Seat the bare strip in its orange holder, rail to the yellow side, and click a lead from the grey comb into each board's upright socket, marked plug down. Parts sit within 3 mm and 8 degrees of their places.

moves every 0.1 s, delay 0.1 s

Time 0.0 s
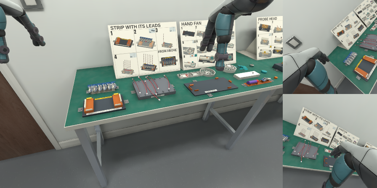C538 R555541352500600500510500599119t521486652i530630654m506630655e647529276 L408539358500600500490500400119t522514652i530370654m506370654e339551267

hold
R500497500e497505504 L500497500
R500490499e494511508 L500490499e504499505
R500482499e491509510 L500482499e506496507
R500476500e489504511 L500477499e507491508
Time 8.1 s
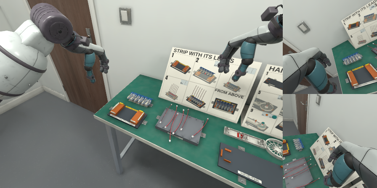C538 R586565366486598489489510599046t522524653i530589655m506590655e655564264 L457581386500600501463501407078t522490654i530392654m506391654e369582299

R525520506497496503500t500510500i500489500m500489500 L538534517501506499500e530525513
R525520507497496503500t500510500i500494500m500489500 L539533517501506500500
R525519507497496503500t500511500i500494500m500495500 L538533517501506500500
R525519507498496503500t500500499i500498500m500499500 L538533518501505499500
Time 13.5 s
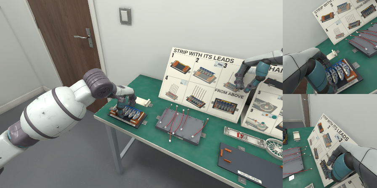C538 R611585372478595478479517596015t521540653i530575654m506575654e657570256 L482624377501600503451503413062t521486653i530403655m506403654e378606292

L500500500
hold
hold
L500501501500501498500
L500502501500502497500
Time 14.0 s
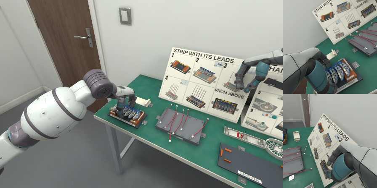C538 R611585372478595478479517596015t521540653i530575654m506575654e657570256 L482624377502600503450504413062t521486653i530403655m506403654e378606291

L499503501
L499503500
L500503500t502494500
L500503500
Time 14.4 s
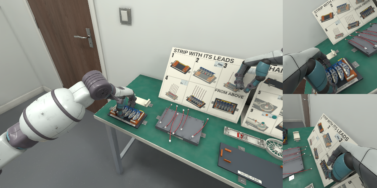C538 R611585372478595478479517596015t521540653i530575654m506575654e657570257 L482626377504600503449504414062t521486653i530403655m506403654e377607290

L500503500
L500503500
L500502500
hold
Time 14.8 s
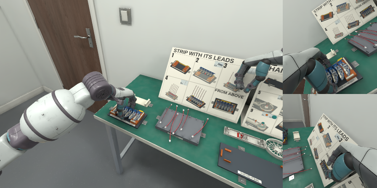C538 R611585372478595478479517596015t521540653i530575654m506575654e657570257 L482627377504600503449504414061t522485653i530403655m506403654e377607290

hold
Lt500497500i500502500m500501500
Lt500501500i500501500m500501500
Li500499500m500499500
Lt500501500
Lt500501500i500499500m500498500
Li500498500m500498500
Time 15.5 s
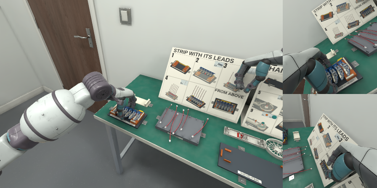C538 R611585372478595478479517596015t521540653i530575654m506575654e657570256 L482627377504600503449504414064t522487653i530402655m506402654e377607290

L500500500501501500500t500505500i500495500m500495500
Lt500508500i500490500m500490500
L500500500500500500500i500491500m500490500
Lt500504500
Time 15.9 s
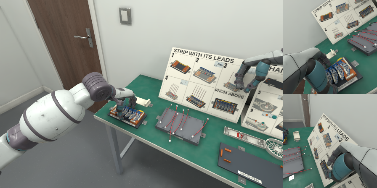C538 R611585372478595478479517596015t521540653i530575654m506575654e657570257 L482627377504600503448505414080t522493653i530393655m506393654e377607290

Lt500501500
hold
L500499500t500499500
L500498500
L500494500
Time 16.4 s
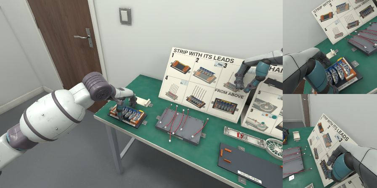C538 R611585372478595478479517596015t521540653i530575654m506575654e657570257 L482627377504600503449505414083t522494653i530391655m506390654e377607290

L500490500
L500485500
L500481500
L500480500
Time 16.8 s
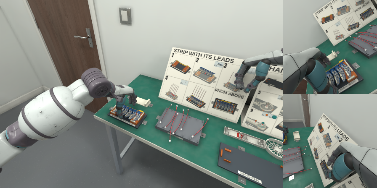C538 R611585372478595478479517596015t521540653i530575654m506575654e657570256 L482621377504600503449505414083t522494653i530391655m506390654e377605292

L500484500
L500489500
hold
hold
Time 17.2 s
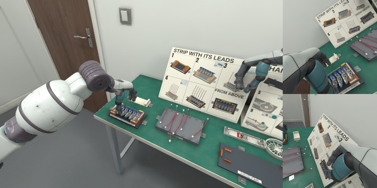C538 R611585372478595478479517596015t521540653i530575654m506575654e657570257 L482616377504600503449505414083t522494653i530391655m506390654e377603294

hold
Li500498500m500501500
Lt500505500i498493500m500514498
Lt500512500i495487500m501541478
Lt500516499i493484498m502549455
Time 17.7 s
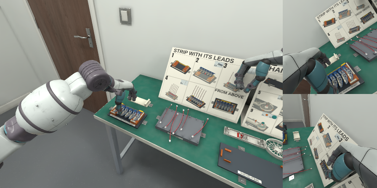C538 R611585372478595478479517596015t521540653i530575654m506575654e657570257 L482616377504600503449505414082t522499653i528383655m506408649e377603294

Lt500515499i494491499m502537450
Li496493498m502516465
Lm501505485
Lm500502492
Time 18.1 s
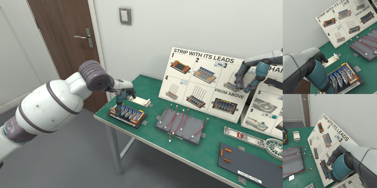C538 R611585372478595478479517596015t521540653i530575654m506575654e657570257 L482616377504600503449505414084t522514652i522373653m508446598e377603294

Lm500500495
hold
hold
L504494499500498500500t500495502i500502501
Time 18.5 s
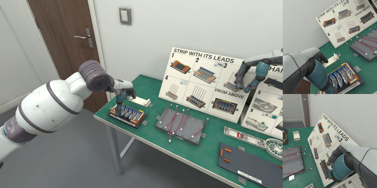C538 R611585372478595478479517596015t521540653i530575654m506575654e657570256 L482616377504600503449505414084t522514651i521373654m508446593e377603294

L508490498500494500500t500491502i500506501
L516490498500488500500t500489501i500509501
L523494498499483501500t500489500i500510500
L525498497499481501500i500510500
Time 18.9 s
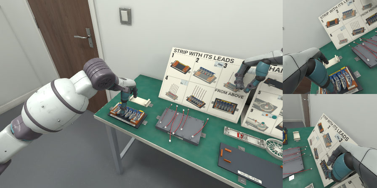C538 R611585372478595478479517596015t521540653i530575654m506575654e657570257 L488612376504600503463504407067t521502655i522383655m508446593e385605298

L524500497500481501500i500510500e532506517
L522501498500481501500t500498498i500510499
L520500498500480501500t500495500i500510493
L520501498499480501500t500491500i502510488
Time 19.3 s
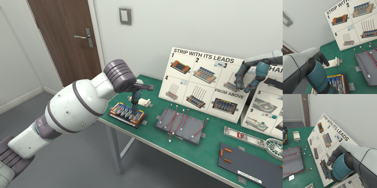C538 R611585372478595478479517596015t521540653i530575654m506575654e657570257 L498612375502600503491503400054t522496653i522397653m508446593e399608305

L520502498499480501500t500491499i503509484
L519502499500480501500t500490492i502509487
L518502498500481502500t502489485i502509493
L515501498499484501500t502490482i501510498e530499511
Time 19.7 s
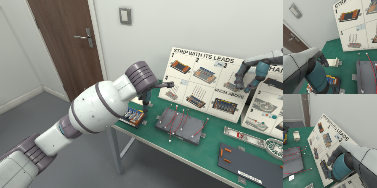C538 R611585372478595478479517596015t521540653i530575654m506575654e657570257 L505613374501600502520502402034t523482646i525410636m508446593e414611309

L514501499499486501500t501491487i501510499e518488514
L513501499500488501500t500492494i501510500e501463525
L513501499500488501500t500490498i501505500e491440534
L511501499499486500500i500505500e493432534
